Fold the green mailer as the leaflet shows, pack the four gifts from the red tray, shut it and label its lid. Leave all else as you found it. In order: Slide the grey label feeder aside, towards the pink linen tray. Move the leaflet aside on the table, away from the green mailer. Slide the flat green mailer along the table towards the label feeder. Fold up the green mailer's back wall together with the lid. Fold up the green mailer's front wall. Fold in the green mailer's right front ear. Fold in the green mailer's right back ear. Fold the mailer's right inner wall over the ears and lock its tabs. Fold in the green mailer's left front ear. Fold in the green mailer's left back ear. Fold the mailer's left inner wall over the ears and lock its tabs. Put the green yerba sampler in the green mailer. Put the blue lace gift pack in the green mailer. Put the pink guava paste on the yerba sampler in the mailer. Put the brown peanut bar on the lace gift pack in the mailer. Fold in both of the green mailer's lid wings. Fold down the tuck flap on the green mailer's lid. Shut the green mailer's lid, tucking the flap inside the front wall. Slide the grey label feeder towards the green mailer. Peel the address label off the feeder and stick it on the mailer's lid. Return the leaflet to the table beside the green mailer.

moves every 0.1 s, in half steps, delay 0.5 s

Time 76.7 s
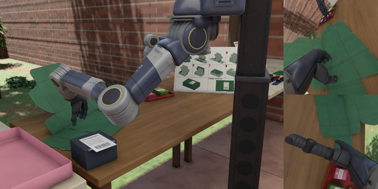C517 R516593597544588517416547474096t623504533i526640601m505653601r483642601l462622587e581548631 L432604515485599504475500403052t516483624i521418625m504414625r487414621l472413609e483562435

R487510383497532484500e366498456 L521516556503506500500
R477512386497534474500e364488442 L519514547502506499500
R468512394495534470500e385500429 L517510538
R467510415495528473500e420510434 L513506528500504500500
R475508440495520478500 L511504519
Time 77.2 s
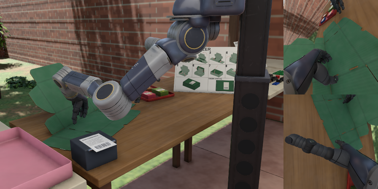C517 R518595564551586503414552496096t623504533i526640601m505653601r483642601l462622587e554555625 L433608532483598506472501404060t515491624i521415625m504415625r487415621l472412609e479563446

R486506468497512490500 L509500511
R497502487499504496500
hold
hold
L500500500
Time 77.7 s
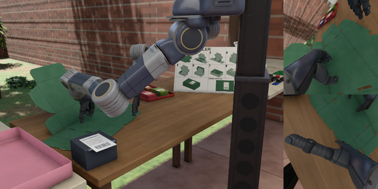C517 R511598538568572485430569516096t623504533i526640601m505653601r483642601l462622587e529555611 L436612542485599507468502405061t515491624i521415625m504415625r487415621l472412609e478563452

hold
hold
hold
L503496500
R501500502
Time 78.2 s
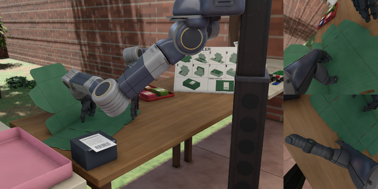C517 R509598533571568481435573518096t623504533i526640601m505653601r483642601l462622587e526556607 L437612543484598507468502405061t515491624i521415625m504415625r487415621l472412609e478563453

hold
hold
R503498500
hold
R500506500 L503506500t500497500i500502500r500503500l500503500
R498518501 L503522500t500490500i500505500m500502500
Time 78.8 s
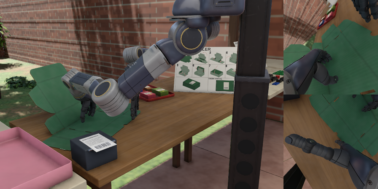C517 R509598534571568481435573518096t623504533i526640601m505653601r483642601l462622587e527556608 L437612544484598508468502405061t515491624i521415625m504415625r487415621l472412609e478563453

R496524501 L502530499t500496500i500502500m500501500
R493520504 L502524499t500490500i500505500m500504500
R493512504500502503500 L502522499t500504500i500499500m500502500
R493510504501502504500 L502528499502502499500
R498516504505500512500m499500500 L500532500502502499500t500505501
R507524502505500522500m498500500 L499534498t500505501i501498500
R513528500508500528500m497501499e515506511
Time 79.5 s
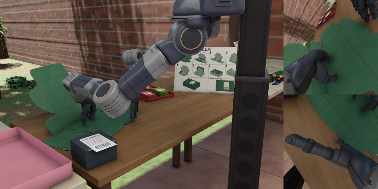C517 R508602534571568481435573518096t623504533i526640601m505653601r483642601l462622587e527557607 L437616544484598508468502405052t516485624i521419625m504416625r487417621l472416609e479564454

R516532497509500529500m496502499e511504507 Lt501505501i501497500
R513532497509502529500m496502499 Li501496501
R512532498507502530500m497503497
R512532498507500530500m499505494 Lt500505502i501495501
R509534498509500529500m501506492 Li501494501
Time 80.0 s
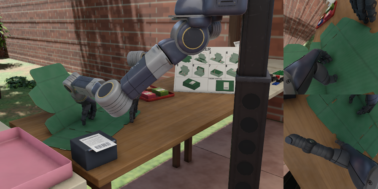C517 R508605534562577483426564521096t623504533i526640601m505649606r483642601l462622587e529558609 L438616544483598508468502405052t515486624i520420625m504418625r487417622l472416609e479564455

R504534499509502532500m503506491 Lt500506501
R498532501509502532500m504505493e491508486 Li501495500
R494532502509500532500m505506492
R491530502509500532500m505505494
R487524503507500530500m505504496 Lt501506501
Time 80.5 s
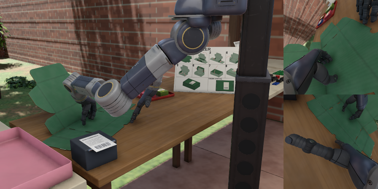C517 R512614534532594492409533525096t623504533i526640601m502652603r483642601l462622587e532560608 L438616544483598508468502405053t515487624i521420625m504418625r487417622l472416609e479564455

R481514505508498528500m505503497
R471510503508498525500m504503497 Lt501507501i501495500
R465510498505500522500m502506494
R457498499503500516500m500509489 Lt502504500i500498500
R451472507502498509500m500511488e484476509 Lt503494499i500503500m500502500
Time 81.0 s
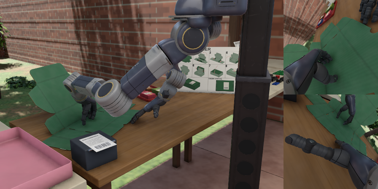C517 R512622534501600500404501528096t623504533i526640601m505652603r483642601l462622587e530564603 L438616544483598508468502405054t515487624i521419625m504418625r487417622l472416609e479564455

R453458513m498504494e484464521 Lt504485499i500508500m500504500
R453458519e491464526 Lt505476496i500513499m500506499
R448468523499500498500m499502497e496464529 Lt505480498i500512499m500504499
R443480525499500496500e499466530 Lt505485499i501510500m500501500
R441490526497500487500e502466530 Lt505496500i501508500m500498500
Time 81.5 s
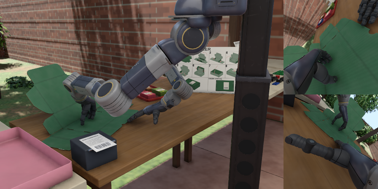C517 R504623535482598505406481527096t623504533i526640601m507655601r483642601l462622587e527564601 L437616545483598508468502405057t511490625i521417625m504418625r487417622l472416609e479564455

R445494525494500474500e505466530 L505532496t504500501i501505501m500497501
R453496522493500470500e505472525 Lt504502501i501504500m500497500
R466500516491500471500e502478514 Lt504503501i501503500
R480502507493500480500e499486508 Lt504504501i501502500m500498500
R490500503497500490500e498494501 Lt504504501i501501500
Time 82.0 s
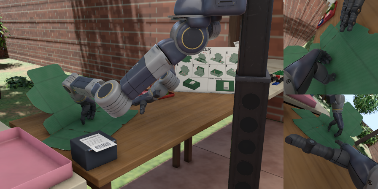C517 R490615540484599505405484526096t623504533i526640601m504655601r483642601l462622587e526554608 L437616544483598509468503405045t511480623i520417625m504423625r487417622l472416609e479565455

Re500498503 Lt504504501
Lt504505501
hold
hold
Li501500501
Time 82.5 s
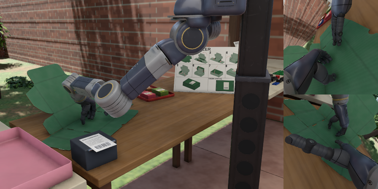C517 R481614544508600498404508527096t623504533i526640601m504655601r483642601l462622587e526549612 L437616545483598509468503405047t511482623i520419625m504420625r487417622l472416609e479565455

hold
R497502500
Lm500499500
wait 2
R526482494496500483500 L504534492
R554464486490500464500 L504536492
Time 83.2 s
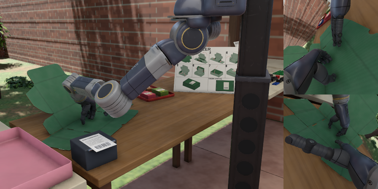C517 R481614544508600498404508527096t623504533i526640601m504655601r483642601l462622587e526549612 L437616545483598510468504405048t511482623i520419625m504419625r487417622l472416609e479565455

R565454481487498453500e498482507 L505538493
R566452479485498448500e493484501 L505540493
R560456475485498445500 L504542492
R555464475486498446500 L504544492
R542482478487498451500
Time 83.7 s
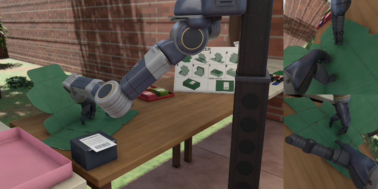C517 R487610543521598495406522526096t623504533i526640601m504655601r483642601l462622587e526548613 L437616545484598510468504405048t511482623i520419625m504418625r487417622l472416609e479565455

R528502484489500459500
R509514492493500477500
R494520500499500493500
R487516506
R485510507501500502500
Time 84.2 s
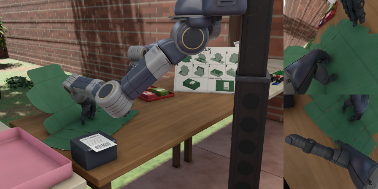C517 R505599536563576483427565519096t623504533i526640601m504655601r483642601l462622587e524547611 L437616545483598510468504405048t511482623i520419625m504418625r487417622l472416609e479565455

R488510505502500509500m500504494e500494503
R495514504504500515500m500504494e504494507
R504522502507500523500m500505494e508500509
R510528499507500530500m500505494e511504509
R510532499508500535500m499505494
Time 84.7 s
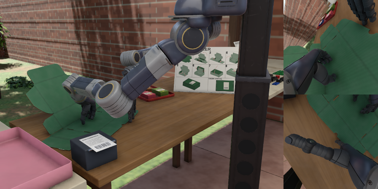C517 R506602535571568482434573518096t623504533i526640601m504654602r483642601l462622587e524550610 L437616545483598510468504405048t511482623i520419625m504418625r487417622l472416609e479565455

R507534499508502535500m499504494
R504536499508502535500m498504494
R506538500508500535500m498504494
R503538500508500535500m498507491
R498538501507502533500m497511487e496514485
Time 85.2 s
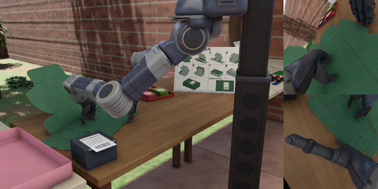C517 R507608535552585487418553521096t623504533i526640601m505651605r483642601l462622587e526550612 L437616545483598510468504405048t510482622i520419625m504418625r487417622l472416609e479565455

R495536504509502532500m497510489
R490536506510500533500m498509490
R482536507508502535500m498510488
R478532511507502533500
R472522513506502526500m500511487
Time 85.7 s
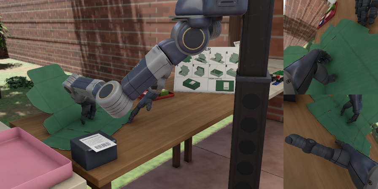C517 R509616535523597494406523524096t623504533i526640601m504649606r483642601l462622587e527553610 L437616545483598510468504405048t510482622i520419625m504418625r487417622l472416609e479565455

R467510510504500517500m502511487
R467496501503500513500m503510487
R472484495502500509500m504510487e488492489
R481484493m504504493
R488490495500500503500m505504494
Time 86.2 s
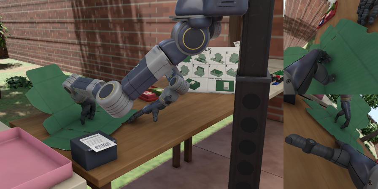C517 R507625536488599503404488525096t623504533i526640601m503650605r483642601l462622587e525560602 L437616545483598510468504405048t509482622i519419625m504418625r487417622l472416609e479565455

Rm506504494
Rm505504494
R494496500m503504494
Rm500504494
Rm498505494
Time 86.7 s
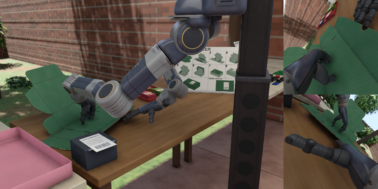C517 R502624535483598505405482526096t623504533i526640601m504654601r483642601l462622587e523559600 L437616545483598510468504405049t510482622i519419625m504418625r487417622l472416609e479565455

R493494501m495505494
R481480511501496502500m494505494
R465464524501494502500m494504494
R451462528m495504494
R442468528m497504494e496458529
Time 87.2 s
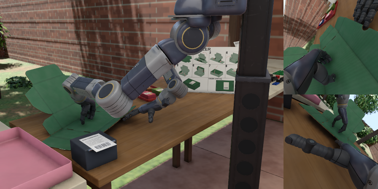C517 R501623535483598505405482526096t623504533i526640601m507652605r483642601l462622587e523559600 L437616545483598510468504405049t510482622i519419625m504418625r487417622l472416609e479565455

R438480526499502498500m499506493e496458527
R435490529498502491500m502509489
R439496528496502480500m504511487
R444496524494502471500m505511487
R455498517493500470500m504508491e499464517
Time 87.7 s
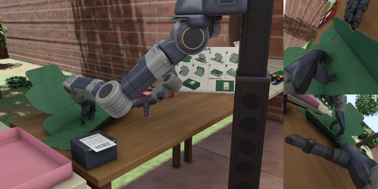C517 R493616539482598504404482522096t623504533i526640601m502648608r483642601l462622587e522551607 L437616545483598510468504405048t510482622i519419625m504418625r487417622l472416609e479565455

R468502511492500472500m502503497e496472511
R480504507494500484500m500499502e500488506
R482508507497500490500m499496505e500494503
Rm498498503
Rm498501499
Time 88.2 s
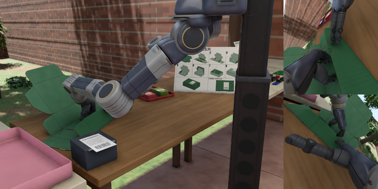C517 R481614545501600501403500523096t623504533i526640601m506657597r483642601l462622587e523541612 L437616545483598510468504405048t510482622i519419625m504418625r487417622l472416609e480565455

Rm498502496
Rm499504494
Rm500504494
Rm501505494e521532506
Rm502505494e539564506
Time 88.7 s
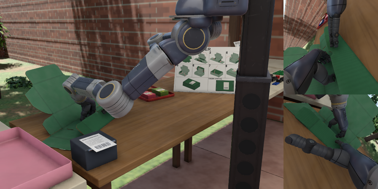C517 R479613545504600499403504523096t623504533i526640601m504654601r483642601l462622587e522540613 L437616545483598511468505405048t509482622i518419625m504418625r487417622l472416609e480565455

Re548576501
Rm503504494e549576493
Rm503504494e548576486
Re547574478
R487510506e546570471
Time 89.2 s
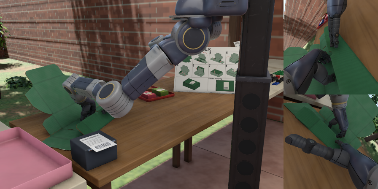C517 R479613545504600499403504523096t623504533i526640601m504655600r483642601l462622587e524543613 L437616544483598511468505405048t509482622i518418625m504418625r487417622l472416609e480565455

Rm501504494e546566464
Re546562458
Rm501504494e544558453
Re541554450
Re537548445
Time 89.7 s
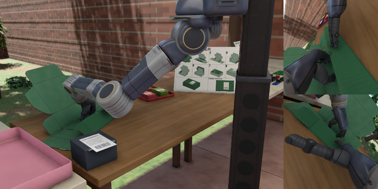C517 R479613545504600499403505523096t623504533i526640601m505654601r483642601l462622587e540567609 L437616545483598511468505405048t509482622i518419625m504418625r487417622l472416609e480565455

Rm501505494e535542442
R500508503498500494500e537534448
R519498497500500503500
R538490489502500506500m500504494
R551486480502500506500m498504494
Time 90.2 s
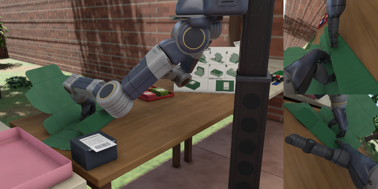C517 R479613545504600499403505523096t623504533i526640601m504653603r483642601l462622587e552583596 L437616545483598511468505405048t509482622i518419625m504418625r487417622l472416609e480565455

R559494477500500503500m497502496e545508491
R560504475497500497500m496498502
R561508488499494493500m497493508
R560504512499482490500m500494508
R555502543500468487500m502497505
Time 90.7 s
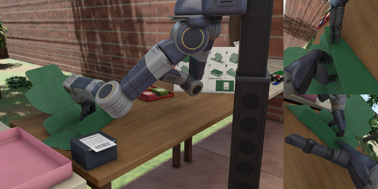C517 R485611543499600501403499524096t623504533i526640601m506658597r483642601l462622587e563589587 L437616545483598510468504405048t510482622i519419625m504418625r487417622l472416609e479565455

R545500569499456490500m503500501
R537498587499450493500
R530496598499448493500
R521496600501446492500
R514496598501446492500
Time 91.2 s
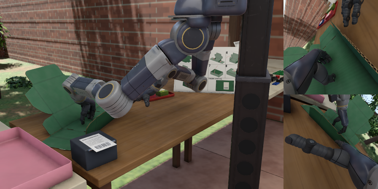C517 R503611543503600501401503511096t623504533i526640601m503653602r483642601l462622587e571583602 L437616545483598510468504405048t510482622i519418625m504418625r487417622l472416609e479565455

R506496600501450492500e512336555
R491502601504454489500e480362532
R478508597507458486500e457400518
R472514579510468487500e451448507
R475516555507478489500
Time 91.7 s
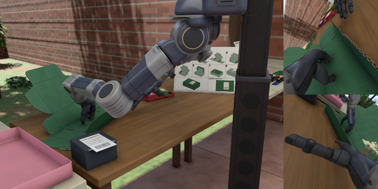C517 R512610569509599505408510462096t623504533i526640601m505653602r483642601l462622587e584544632 L437616545483598510468504405049t509482622i519419625m504418625r487417622l472416609e480565455

R485512529505488493500
R493504511503494497500
R498502501
hold
hold
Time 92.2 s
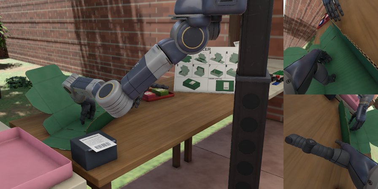C517 R509612592516598515427522436096t623504533i526640601m505653602r483642601l462622587e578521637 L437616545483598510468504405049t510483622i519419625m504418625r487417622l472416609e480565455

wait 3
R496502498
hold
hold
R493500504
R475504529497492503500
R452510551492482506500
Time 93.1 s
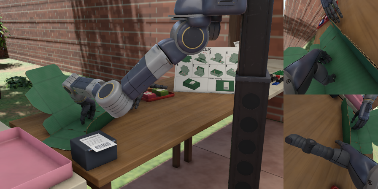C517 R508612594517597517430524433096t623504533i526640601m505653602r483642601l462622587e576522637 L437616545483598510468504405049t510482622i519419625m504418625r487417622l472416609e480565455

R425510545486478512500
R407510523482476515500
R403510493480472514500r498500499e437562485
R409508467483472511500r497501498e421548481
R418502449491476508500e417528479
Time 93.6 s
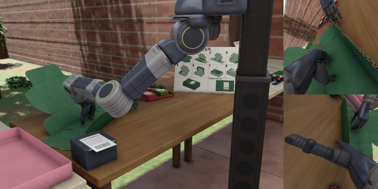C517 R504613599515598516432522430096t623504533i526640601m505653602r483642601l462622587e575526637 L437616545483598510468504405049t510482622i519419625m504418625r487417622l472416609e479565455

R431498440497480503500m499502497r500501500e418512477
R450500438501482502500m498504495r501500501e432506479
R471504441501484502500i500501499m499503496e452502483
R491506452500488500500i501502498m500500499r501499501
R505506469i502503497m501498502
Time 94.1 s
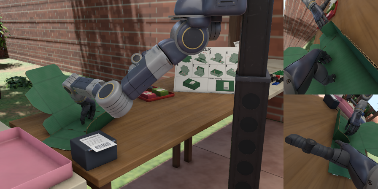C517 R480615598501600501450502413096t623504533i526640601m505652604r482642600l462622587e558541633 L437616545483598510468504405049t510483622i519419625m504418625r487417622l472416609e479565455

R505504493500500500500i502503497
R499500517500504500500i502501498
R499496543500506500500i502501498
R505496559i502502498
R515500555i500498501e527494511
